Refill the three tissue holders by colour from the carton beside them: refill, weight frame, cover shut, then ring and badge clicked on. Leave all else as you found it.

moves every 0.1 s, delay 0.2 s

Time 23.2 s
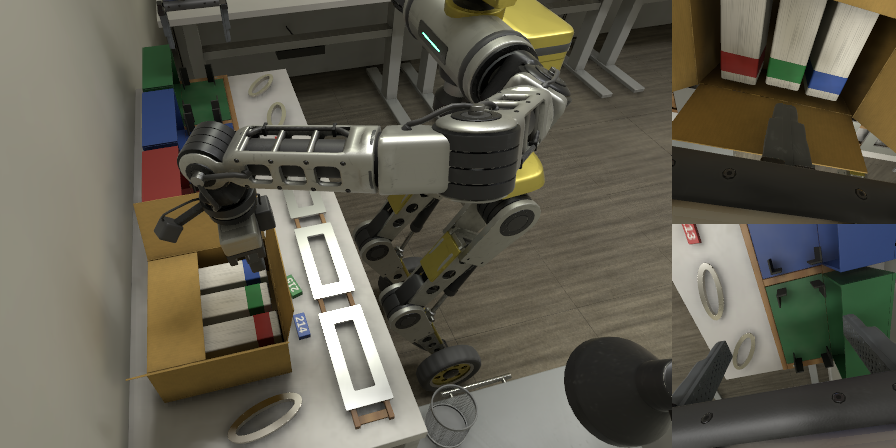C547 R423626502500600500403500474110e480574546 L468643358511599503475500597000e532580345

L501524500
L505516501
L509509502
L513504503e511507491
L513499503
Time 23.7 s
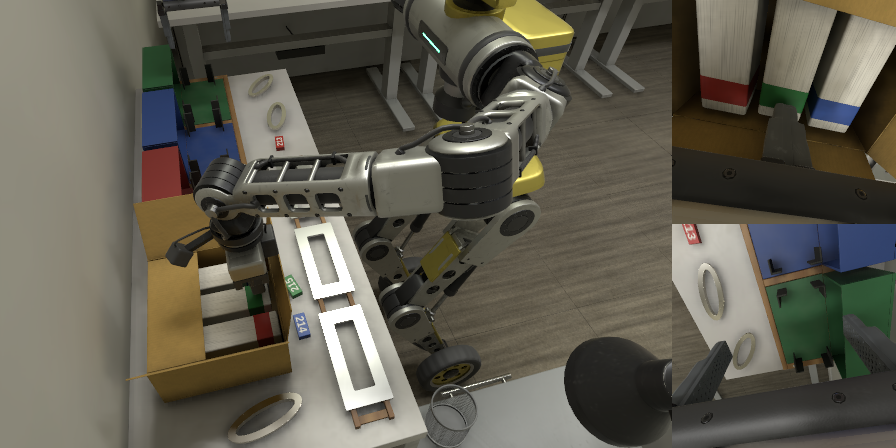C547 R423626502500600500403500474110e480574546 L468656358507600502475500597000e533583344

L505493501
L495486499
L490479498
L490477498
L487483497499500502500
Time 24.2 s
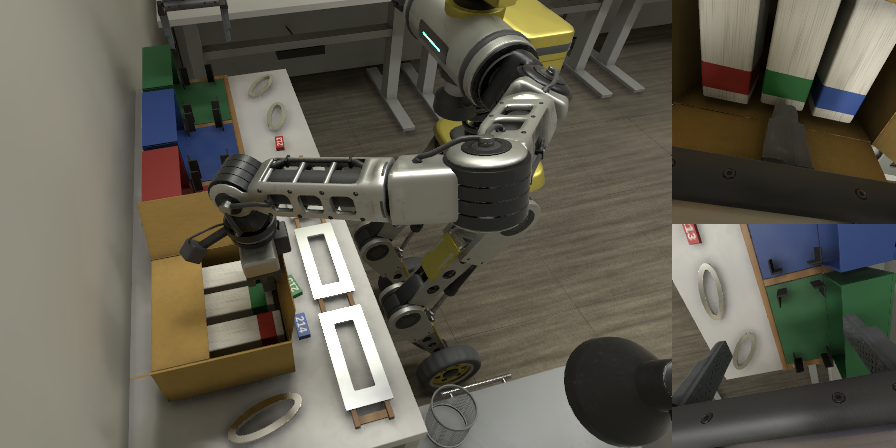C547 R423626502500600500403500474110e480574546 L471654359507600502475500597000e536584342

L481492495498500505500
L471498493497500510500
L464500491497500513500e491501506
L469500492498500511500e491500506
R500500500 L478499494498500507500
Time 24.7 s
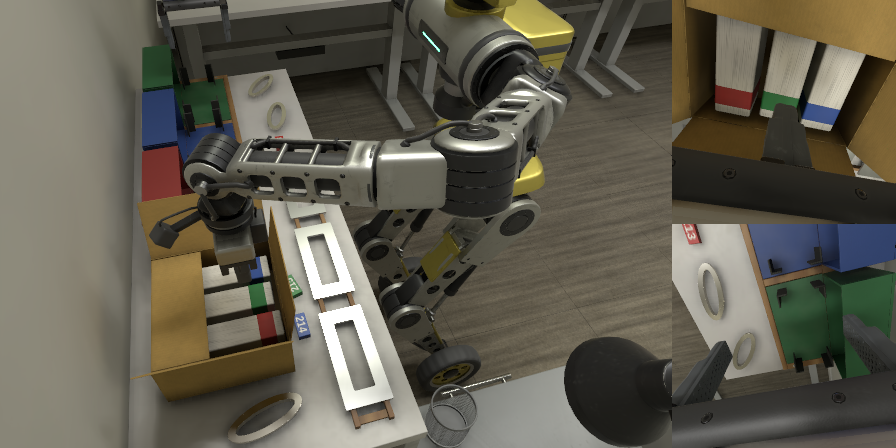C547 R423626502500600500403500474110e480574547 L459646356496600499475500597000e531582346

L489499497499500504500
hold
hold
hold
L502509499
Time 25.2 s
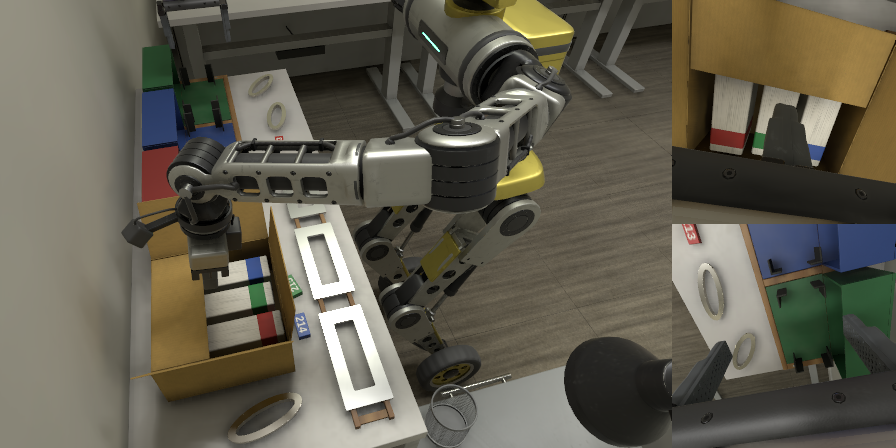C547 R423626502500600500403500474110e480574547 L451646354487599497475500597000e529583347

L504517499499501500500
L502521499
L499520500500500500500
L498518499
L497515499
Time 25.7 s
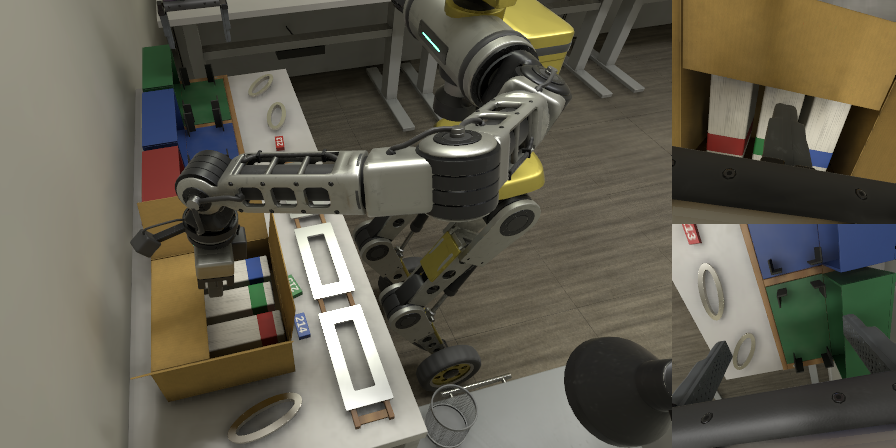C547 R423626502500600500403500474110e480574547 L452652353487599496476501597000e529585346

L495508499
L493502499
L493492498
L495481499
L490470498e494487508
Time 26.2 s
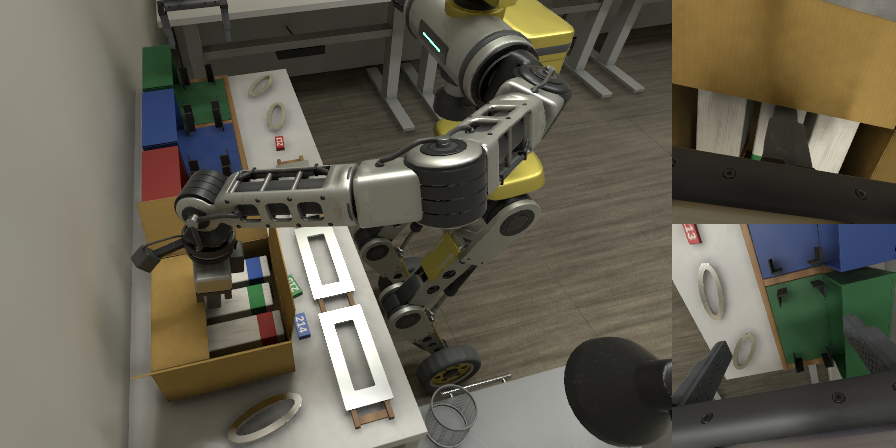C547 R423626502500600500403500474110e480574547 L449658353487599496475501597000e526588347

L483465496
L472468493499500503500
L462476491499500506500
L455490489497500512500
L453503488495500516500
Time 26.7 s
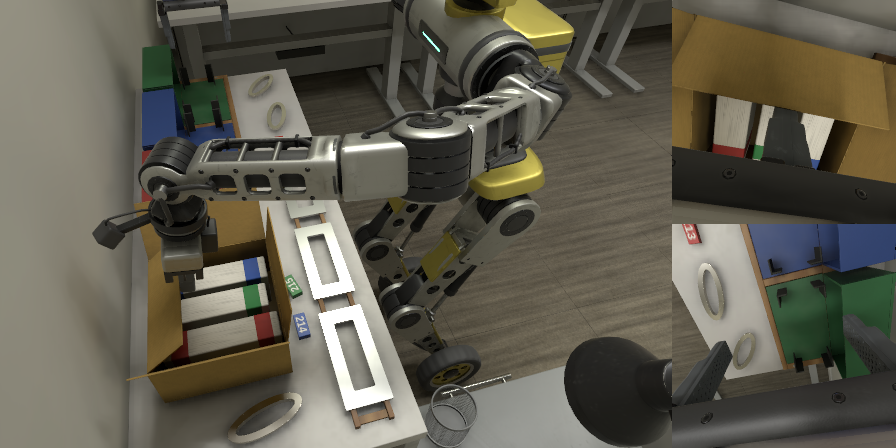C547 R423626502500600500403500474110e480574547 L439641350483599496475500597000e518584355

L462510489496500515500
L474512493497500512500
L487508497498500507500
L498502500e502497498
L510497503501500496500e506491497
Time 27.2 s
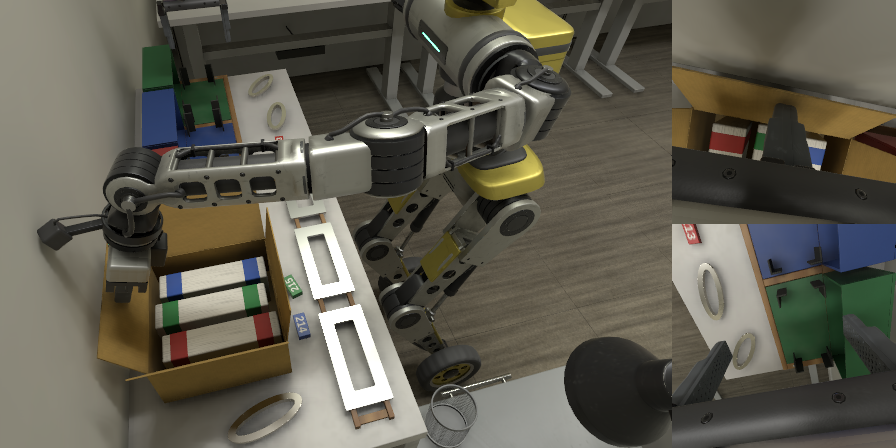C547 R423626502500600500403500474110e480574547 L420643345463592490475500597000e512591361

L523492506502500491510e509487493
L532489509503500489508
L537490512503500488540
L543494519504500486537
L549497525504500485540e520487485
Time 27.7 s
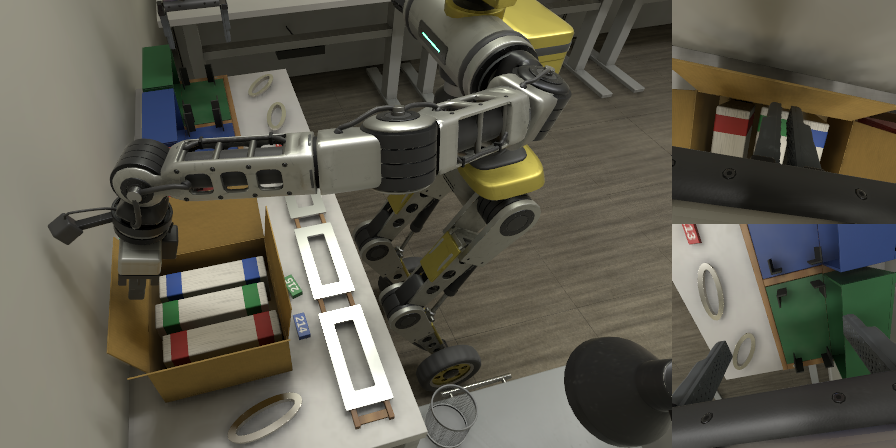C547 R423626502500600500403500474110e480574547 L428641348471595492475500597006e516586357

L550500527504500485510e519486488
L546504525503500486500
L532509517502500491500
L518512509502500496500
L508508504501500498500
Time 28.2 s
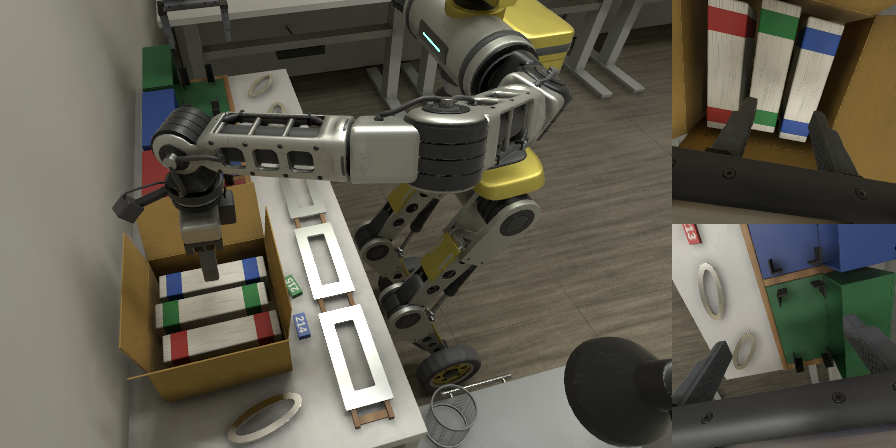C547 R423626502500600500403500474110e480574547 L455640361498600499476501597052e527579349

hold
hold
hold
L502500491
L505499481500499500500
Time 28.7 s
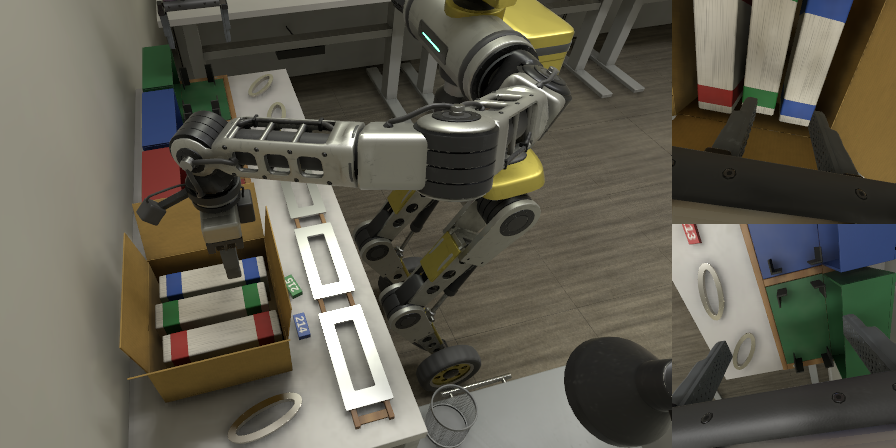C547 R423626502500600500403500474110e480574547 L458643363500600499476501597052e528580348

L508499469
L510500461501499500500
L510506462501499500500e514506490
L508511470e510505493
L505513483e505505496
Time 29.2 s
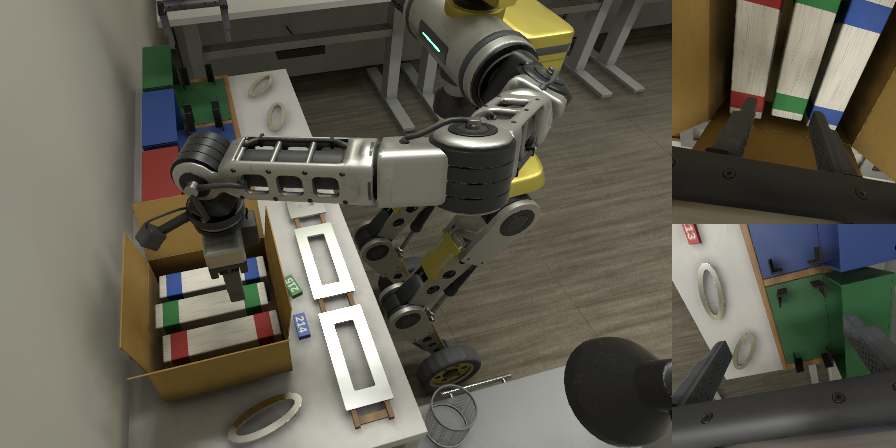C547 R423626502500600500403500474110e480574547 L461642350500600500474500597052e533582344

L502513492
L500508497
hold
hold
hold
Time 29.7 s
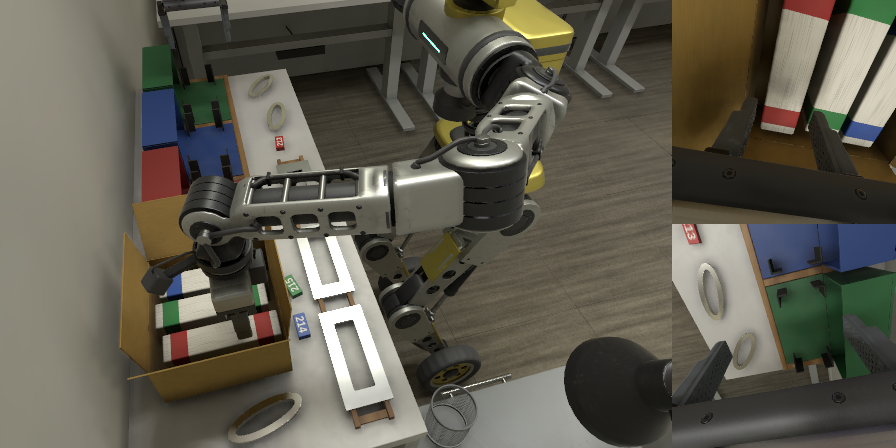C547 R423626502500600500403500474110e480574547 L464648341500600501474499597052e535585342

hold
L500510501500499500500
L500519501
L500521500
L500518500
L500516500
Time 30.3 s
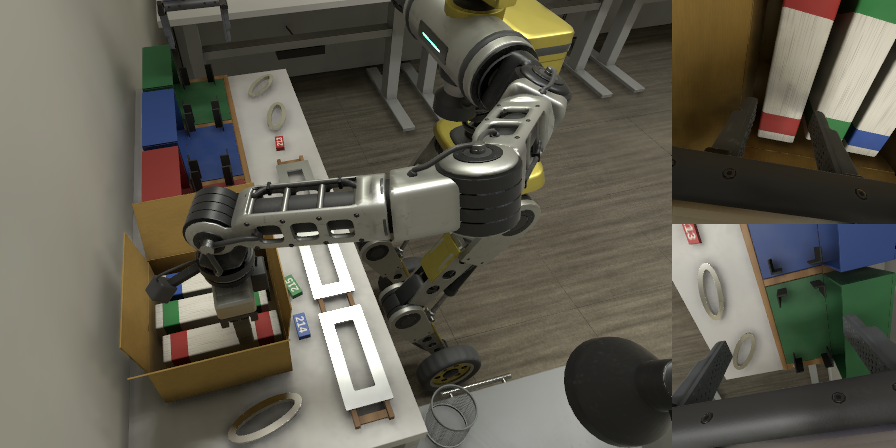C547 R423626502500600500403500474110e480574547 L464654342500600501473500596052e535586342

L500514500
L499509500
hold
L500500500
L501500500500500500487
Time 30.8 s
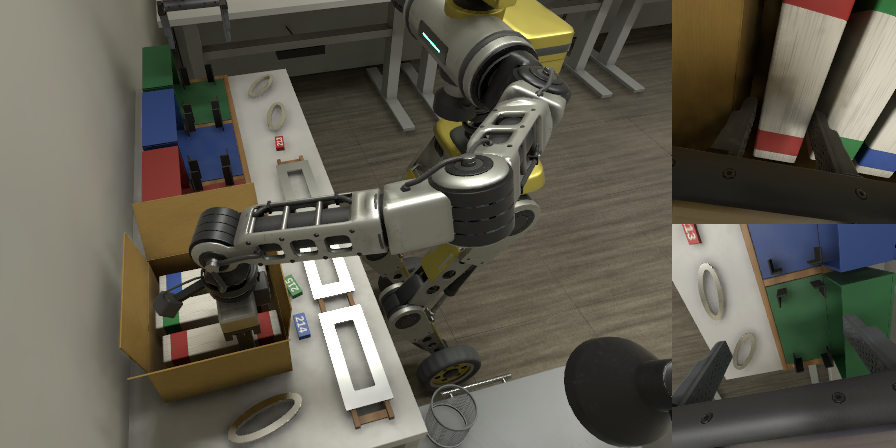C547 R423626502500600500403500474110e480574547 L463661341500600500473500596052e534590342

hold
hold
hold
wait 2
R503498490499503499500 L499489500
R508496477496507497496 L498476500e501488502
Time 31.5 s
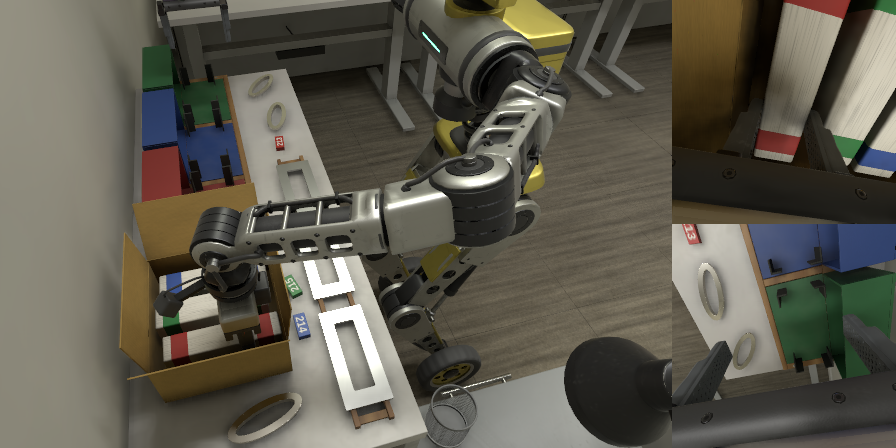C547 R423626502500600500403500474110e480574547 L464661342500600500473500596041e534590342

R513494463493513495500 L498460500e503481503
R516492452491520492496 L500447500e504479503
R518490446490524489500 L500439500e504477505
R519490445489526487496 L500437500e501477508
R519491447489527486500 L500441505502499501500e501479508
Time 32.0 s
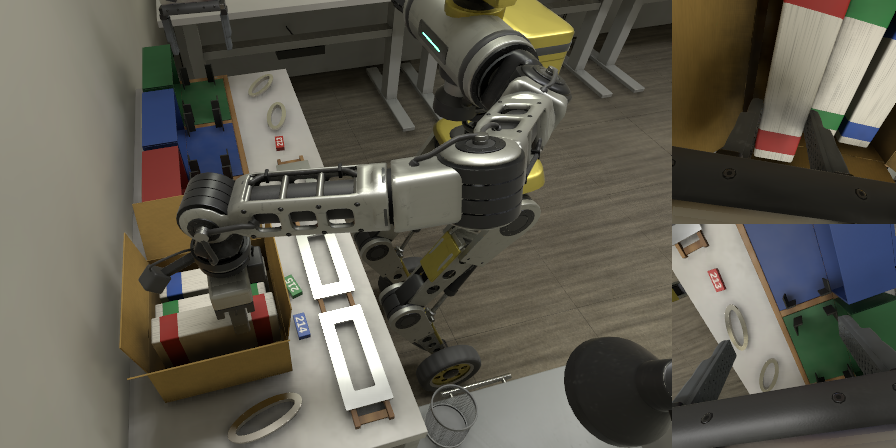C547 R429623484508599488400508498102e477572539 L463641342500600501473499596041e535580343

R518490449490527484496 L500447512504498503500e502481507
R517489449491526482500e495500482 L501458523507497504500
R517489448491525481500e494502482 L501470535510496506500
R518489447492524480500e492510483 L501485549513495507500
R518489446493523479500e489518481 L502497560517494508500
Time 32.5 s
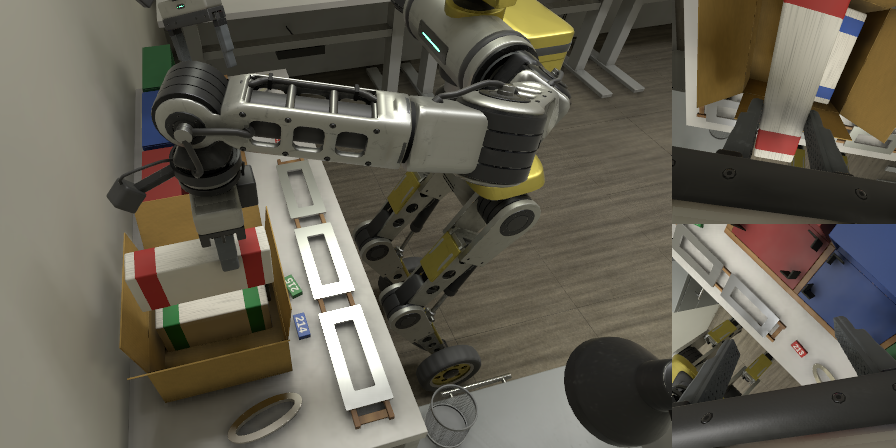C547 R438618457523591464415536538094e474572530 L463614347496600507470492595041e537572346

R517489448495520480500e489521479 L502504565519493509500
R516490452496517482500e490520478 L502507566520493509500
R512493463497511487500e495514483 L503508568521493509500
R508495476498506493500e497508487 L503508568521494508500
R504497489499503497500e498505494 L503507565519495507500
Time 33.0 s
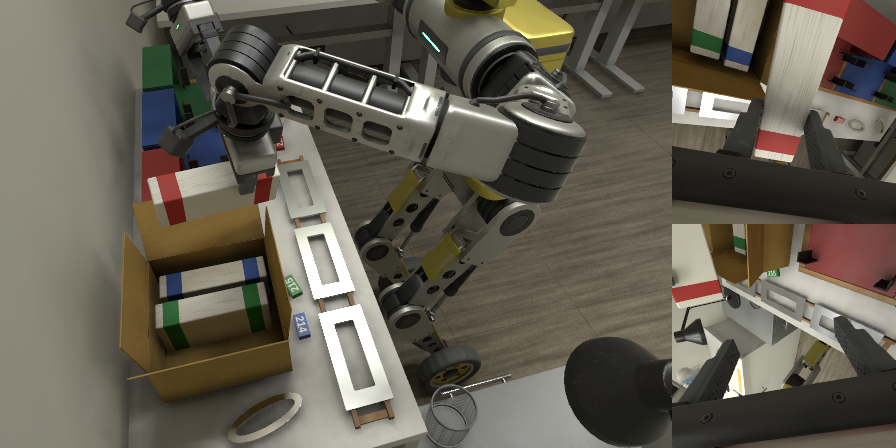C547 R448612429535574443455567559094e469580519 L464612379478591535464459584041e545574341

L503506560516495506500
L502505546512497504500
R500500500 L501504530508499502500
L500502514
hold
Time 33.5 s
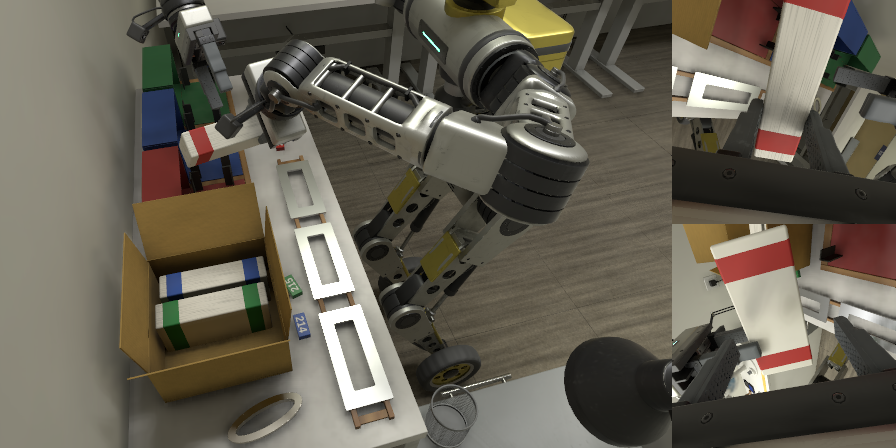C547 R450611422537571440464571561094e468583515 L466615412464573558463432563041e545578339

hold
L500500500
R500501499
R503506495
R505512490
R507515487
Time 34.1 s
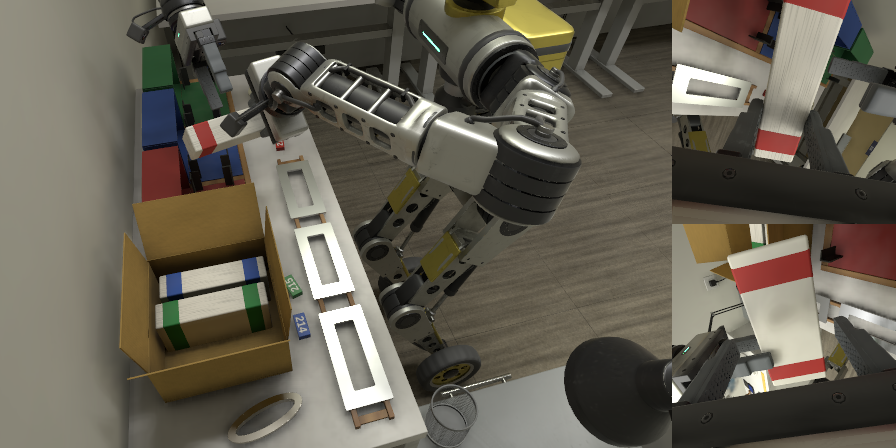C547 R450611422537571440463571561094e468583515 L466616416464571560463429561041e544579340

R507515487499501500500
R506513490
R505510492
R503505495
hold
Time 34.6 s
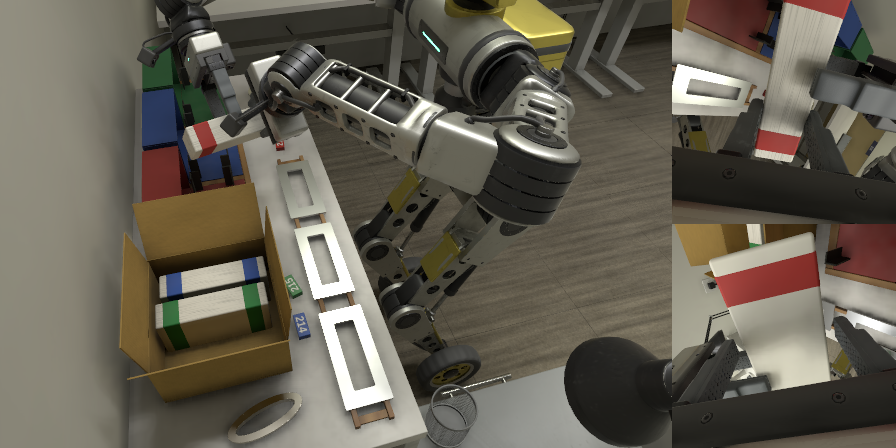C547 R454619415536570439464571560094e467586513 L466616416464571560463429561041e544579340

hold
R499500501500500500475
hold
R500500500
hold
hold
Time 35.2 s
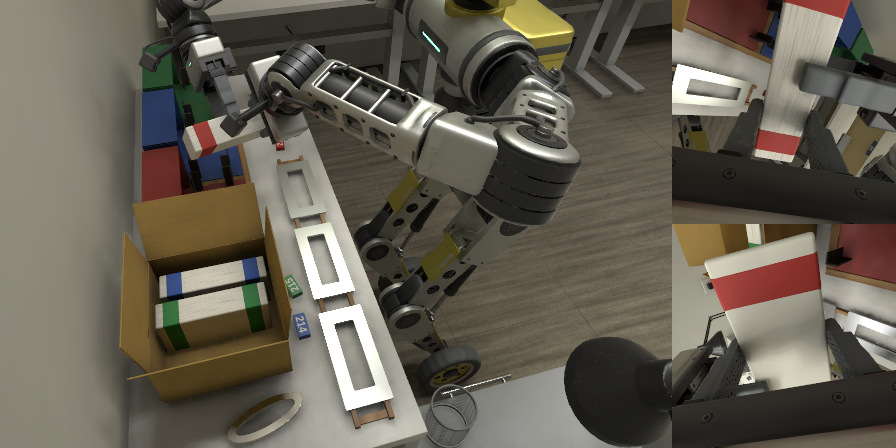C547 R454619415536570439464571560072e467587512 L466616416464571560463429561042e544579340

hold
L500500500500500500514
hold
hold
hold
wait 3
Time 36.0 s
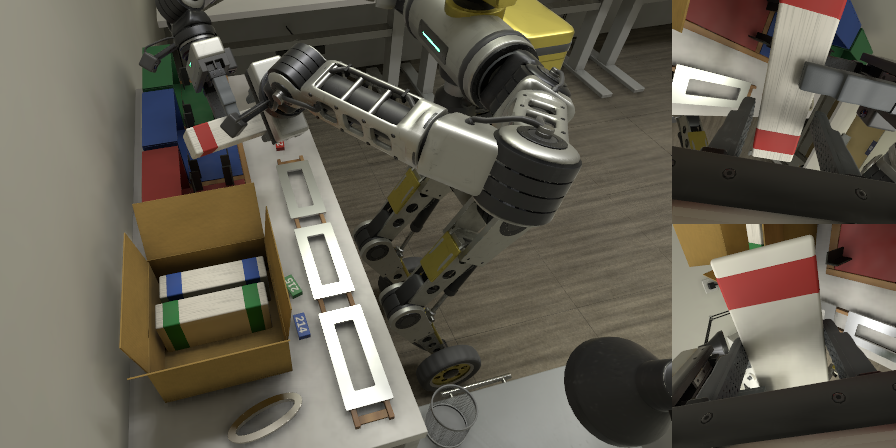C547 R454620415536570439464571560070e467587512 L466616416463571561464429561056e544579340

hold
L502496497
L506489491
R503502504500498502500 L509484485
R507506510501495507500 L510482481
R511511517503490514500e502491513 L506488482498500500500
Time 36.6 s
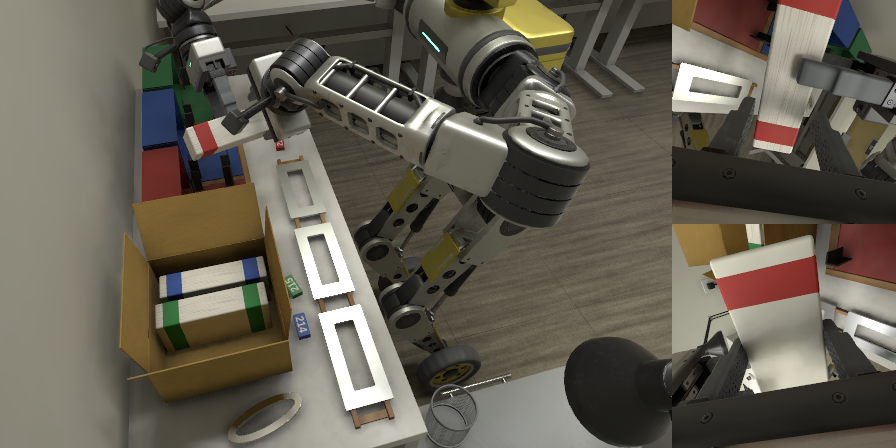C547 R454620415536571439463571560070e467587512 L468612413464571561464429561056e546579339

R514515522504484520500e504488516 L500499484496501499500e504497500
R512518522505482521500e503490514 L494514480491502497497e495496503
R508518518505483518500 L488526471485504495500e487497505
R502516512505485515500 L484535463480506493500e479495509
R497515506505486513500 L483538458475508491500e472493514
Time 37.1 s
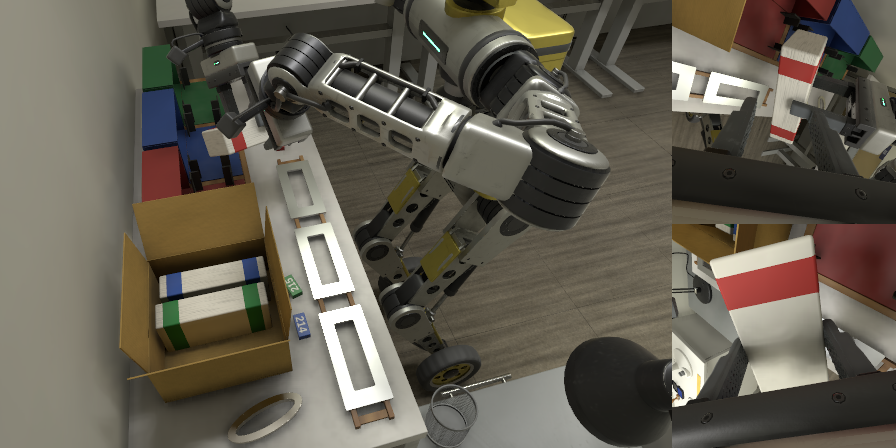C547 R461628426524585453427548549070e469582520 L467614400469580551463440571053e548578338

R492514499506485513500 L483539456473509489497e467494518
R486514494507482515500 L483540455474510488500e464497521
R481513489509478517500 L484540458477509489500e465501521
R478512487511476518500 L487540464480507490500
R477512485512475517500 L491535474486505493500
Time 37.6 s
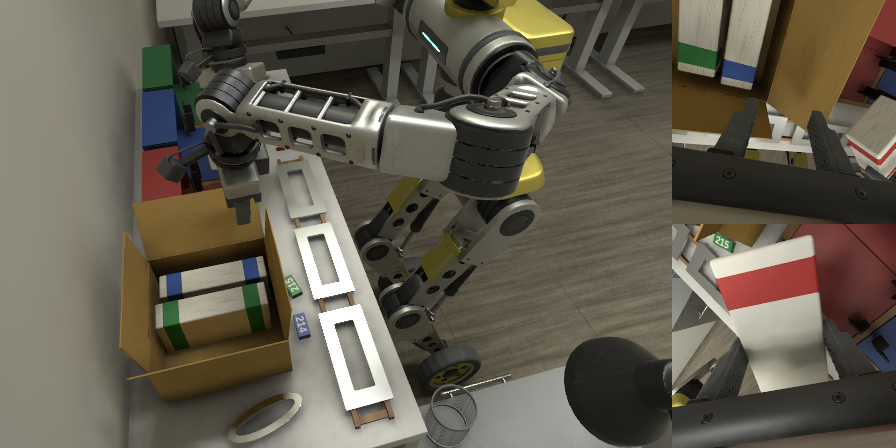C547 R456635425513594469407522528070e468582514 L459634378491598516469482593050e534576346

R475513484513474516500 L494527486
R477514485512476513500 L497517495498501500500
R481515487511481510500
R486517491507487507500 L500501501
R491519494503494503500e504509485
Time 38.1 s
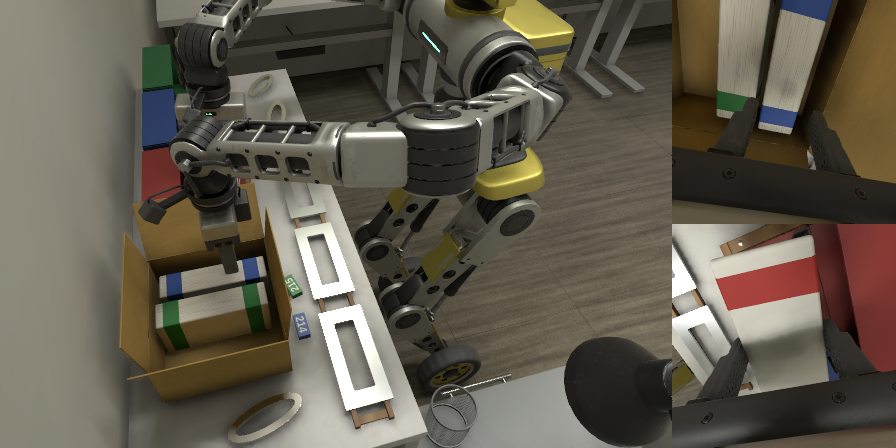C547 R442644417493600495402492480070e472585486 L455648369500600500475500597050e524581351

R495515497
hold
hold
R500499500
hold
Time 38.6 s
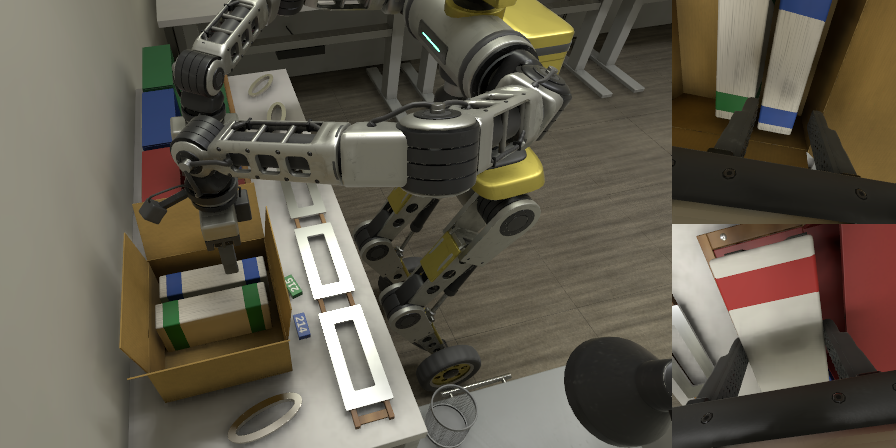C547 R440650415490600497404490474070e473588482 L455648369500600500475500597050e524581351

R499503499499500501500 L497502496497500499472
R497509499497499501500 L492505490491500497500
R496512499497499501500 L489508487488500496465
R498510500499500501500 L490510487489500496500
R501507500501501501500 L494512489492500497500
R501505501503501500500 L498515494496500499500
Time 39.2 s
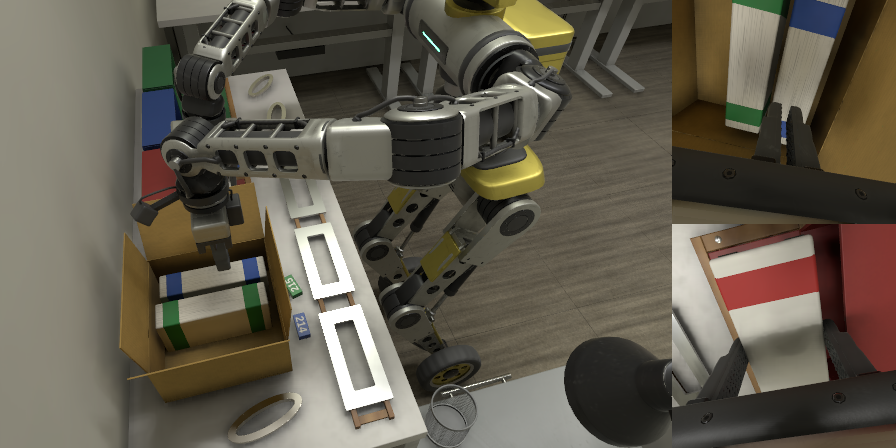C547 R439653414489599494404488474070e472589484 L452650365503599489475511596000e519582355

R501506501503500499500 L500515497e497503502
R501510500 L500513499e498503501
R500515500 L500508501500500500510
R499521500 L500505502500500500508
R498523499 L499503503500500500512
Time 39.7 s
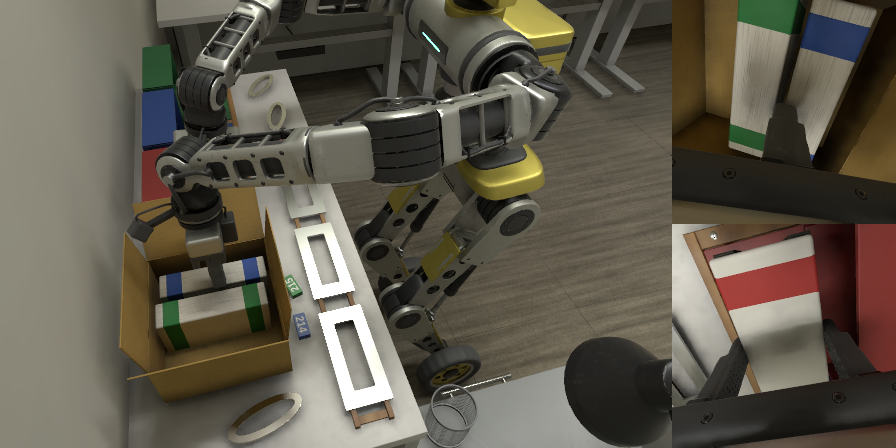C547 R439657415489599497404489474070e473592482 L451657362506598482475519595000e516584358

R498519499 L499503504
R499511500
R500504500
L500498502
L500490503
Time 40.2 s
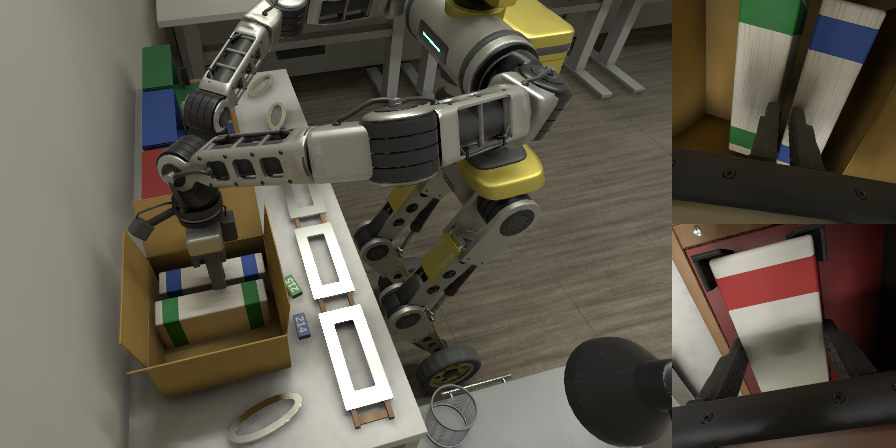C547 R439667415489599497404489474070e473598481 L450658363506598481475520595012e515585359

L502484505504500501522
L507486509509500502500
L510490513512500503540
L511492514513500503522
L508494511510500502500
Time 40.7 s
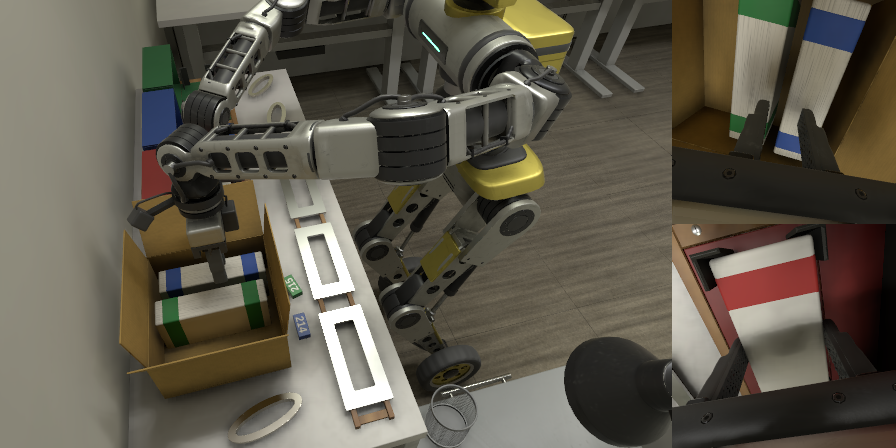C547 R439667415489599497404489474070e473598481 L452653366504599488475513596034e518583356

L503497505505500501500
hold
hold
hold
hold
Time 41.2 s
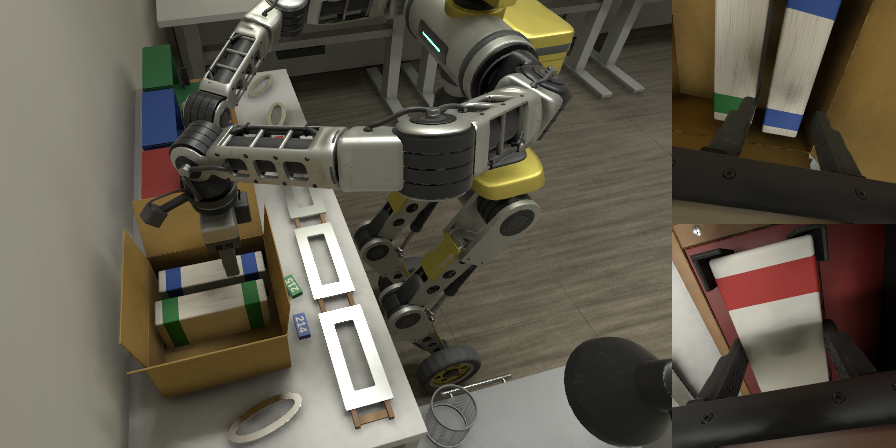C547 R439667415489599497404489474070e473598481 L455650370501600502475498597056e523583351

L499507503500500501495
L498514505499499501500e497503502
L499517503e496503503
Re501496499 L500517502
L500516501
L500513500
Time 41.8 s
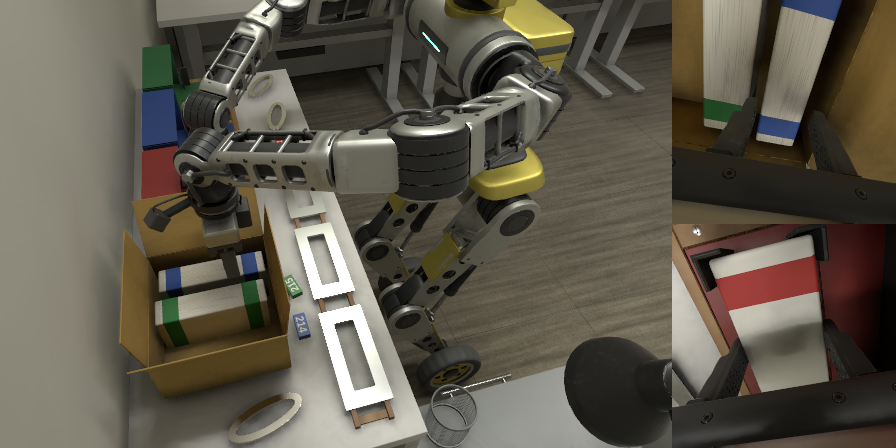C547 R439667415489599497404489474070e473598481 L455655371500600501474499596051e522584352

L500507500
hold
hold
L500500500500500500488
hold
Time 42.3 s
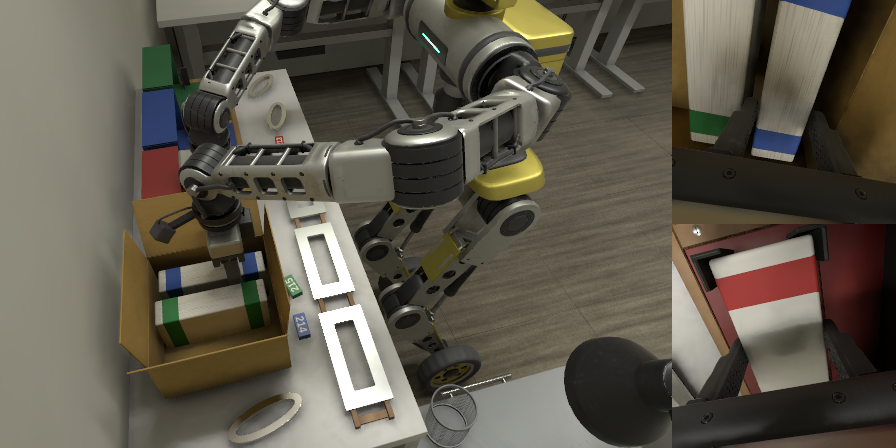C547 R439667415489599497404489474070e473597480 L455661372500600501474499596051e521586352

hold
hold
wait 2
R500500500500500500514
hold
hold
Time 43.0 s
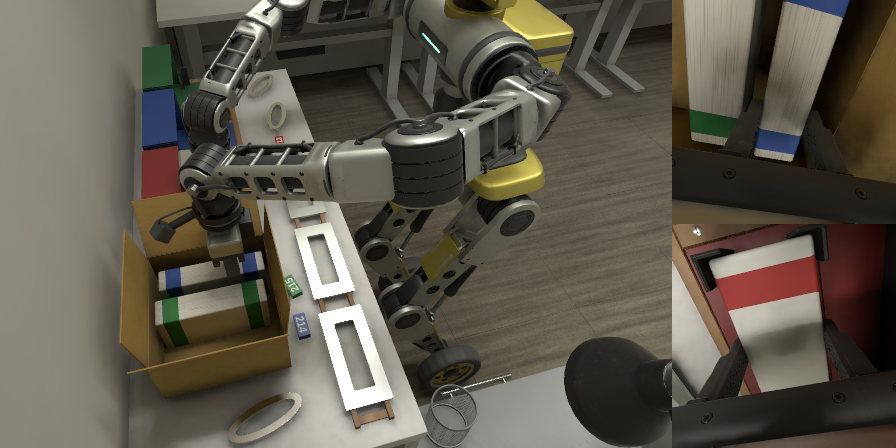C547 R439667415489599497404489474070e473597480 L455661372500600501474499596041e521586352

hold
hold
hold
R500494500 L500495500
R501483501 L499486499
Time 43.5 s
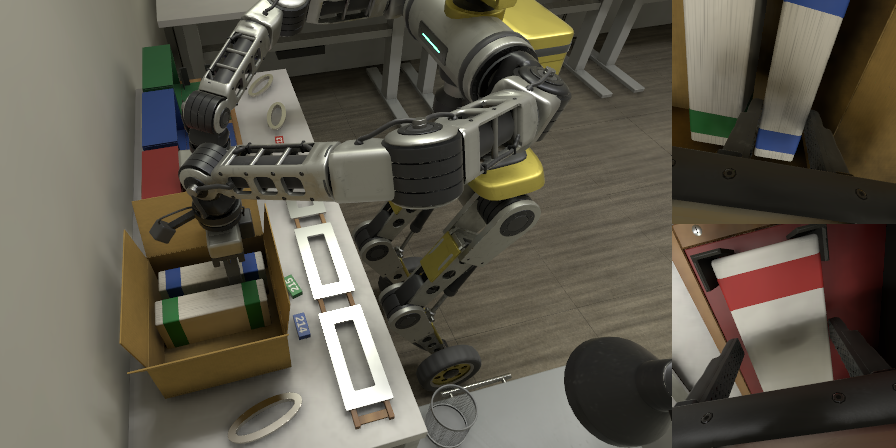C547 R439667415489599497404489474084e473597480 L455661372500600501474499596041e521586352

R505471502 L499471499
R511462503500501499500 L499456500e505480502
R512462504498504498500 L500446501e506475504
R509470504495508496500 L500442501e506477505
R506475504492514493503 L500442501501500501500e506479505
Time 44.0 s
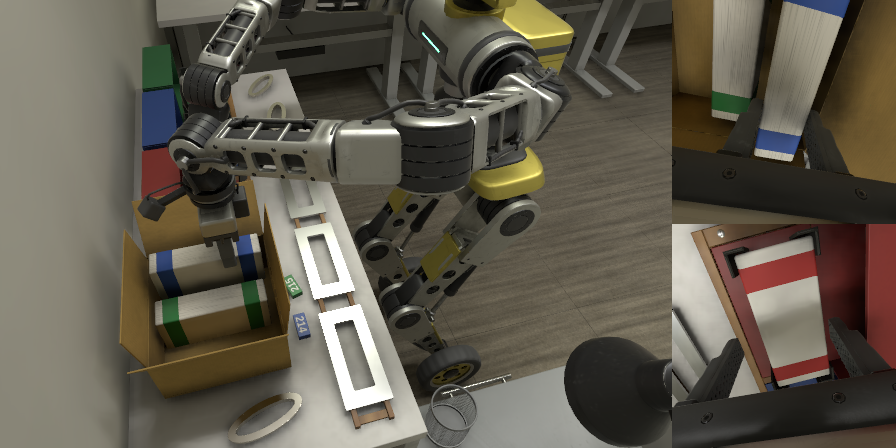C547 R442653415490599497404489475084e473590483 L454645371500600501474499597041e523581352

R505474504488521488500 L501444504503499502500e506478506
R505472504486526485503 L503452511506497503500
R505472504487528483500 L505463520511496506500
R505473504488527481500 L506476528515494508500
R505473503489526479500e497499524 L509486534516493508500
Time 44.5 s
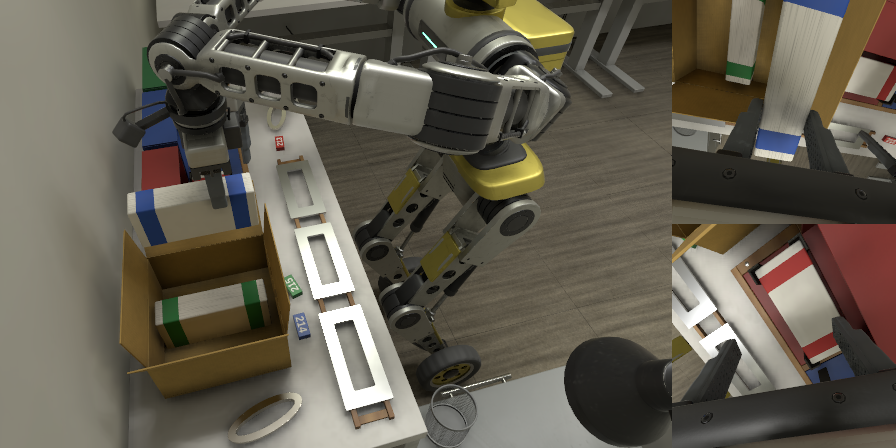C547 R445638418505597478401508513090e470584495 L455616375496600508471491595041e527570354

R505473504490526477504e497500521 L511496541519493509500
R505471504491525476500e498501521 L512504547523492510500
R505471504493524476500 L514508551525491510500
R504469505494522476500 L515509553525492509500e521518482
R504472505495517478500 L514508546521494507500e515513488
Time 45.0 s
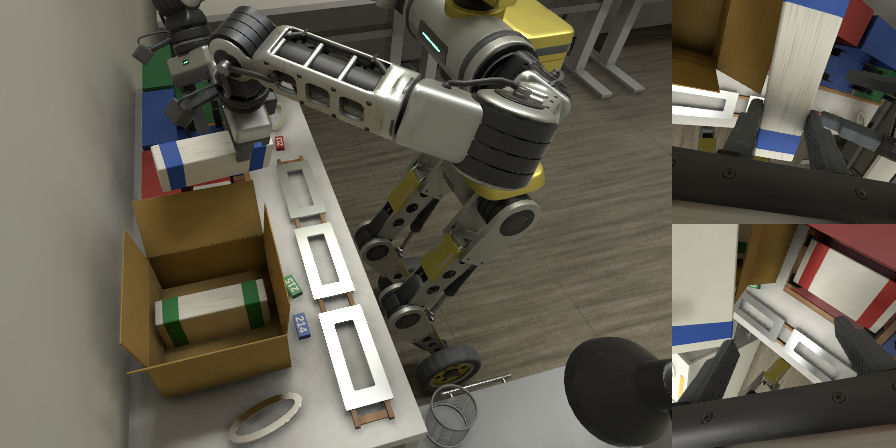C547 R448622420526584452431551551094e468584508 L461612397475588541464452580041e538572345

R503478504497512484500 L510506533514497504500
R502486502499507490500 L506504518507498502500
L502502507503499501500
hold
hold
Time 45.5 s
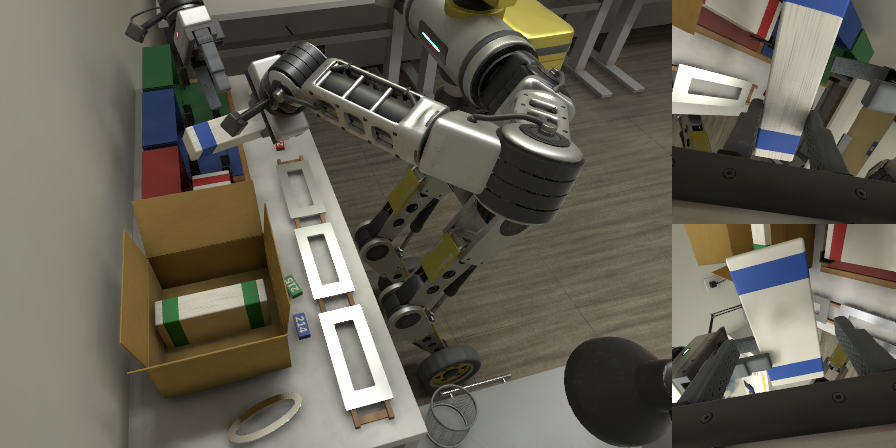C547 R449610422536571439464571561094e468584515 L467615416463571560463430561041e545578340

R500500500
R502503498
R505509493
R508514488500499501500
R509516486
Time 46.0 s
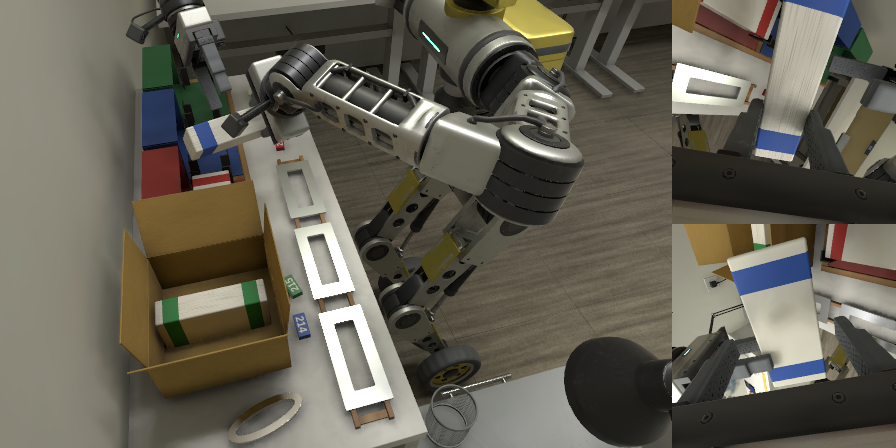C547 R450611421537571439464571561094e468584515 L466615416463571561463429560041e545579339

R508515488
R506512491
R504507494
R502503497
hold
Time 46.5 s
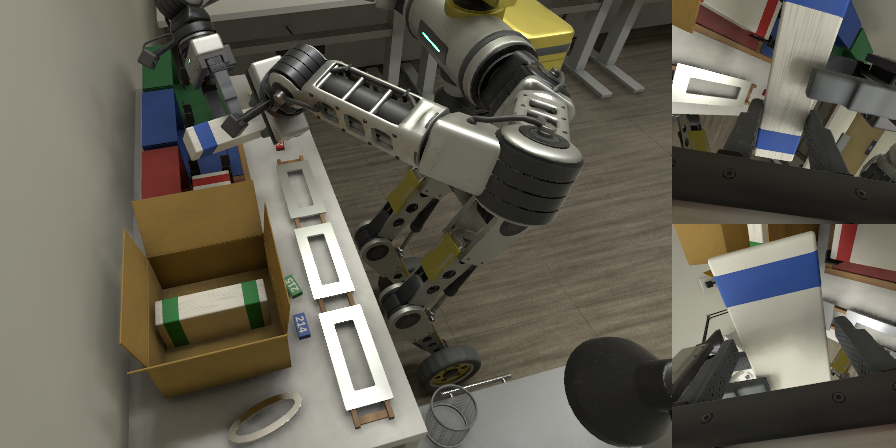C547 R454619415537571440463570561094e467587512 L466615416464571561463429560041e544579339

hold
R499500500500500500475
hold
hold
hold
hold
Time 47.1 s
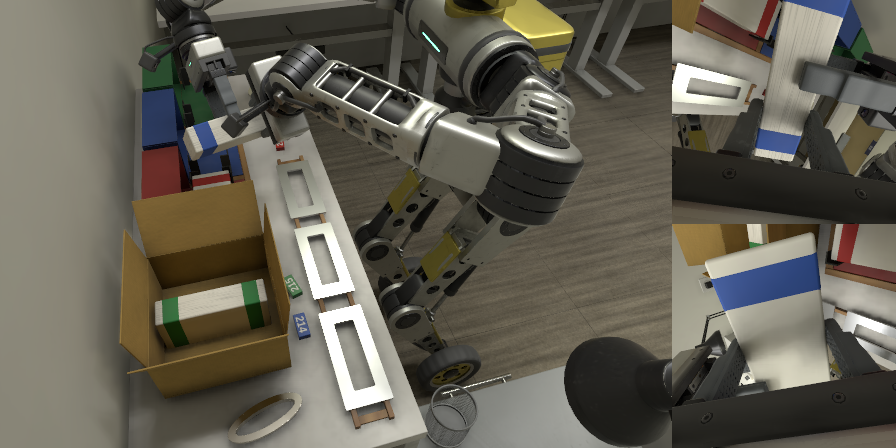C547 R454619414536571440463570561073e467587511 L466615416464571561463429560041e544579339

hold
L500500500500500500515
hold
R500500500499500500500
hold
L501500500
